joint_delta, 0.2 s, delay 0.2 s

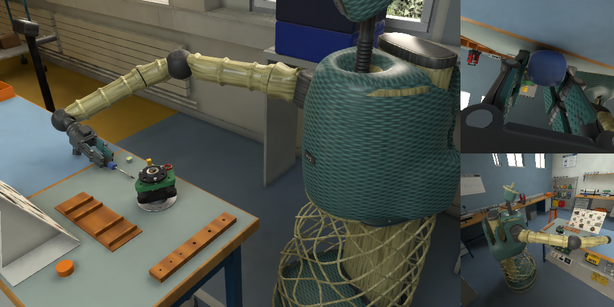R joints 99 46 58 57 -10 -105 62, 801 -380 32, -48 79 -37, -85 -52 -1, 32. Torso joints 511. Base. Camera 791 950 805, -28 -80 -53, -94 35 -3

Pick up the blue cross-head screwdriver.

R521504497509506494516468
